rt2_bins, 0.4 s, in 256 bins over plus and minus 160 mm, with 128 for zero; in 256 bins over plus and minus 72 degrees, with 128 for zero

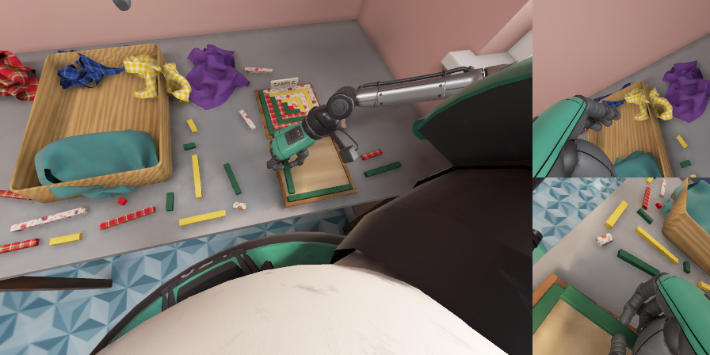R 307 -221 27, -2 -3 -100, 26 97 -4, 4, tips 18 33 106, 18 59 108, 6 45 63, -10 42 56, -22 42 51. L 430 -24 427, 0 0 -100, -100 0 0, 96, tips 15 12 123, 21 -106 124, 4 -106 125, -13 -107 122, -28 -104 102. Base. Head -27 61. Camera 89 -30 548, 37 -23 -90, -46 -89 3

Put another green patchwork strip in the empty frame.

0 132 126 119 127 123 135 255 128 128 128 128 128 128 128 128 128 128 128 128 128 128 128 128 128 128 128 128 128 0 128 128 128 128 128 128 128 128 128 128 128 128 128 128 128 128 128 128 128 128
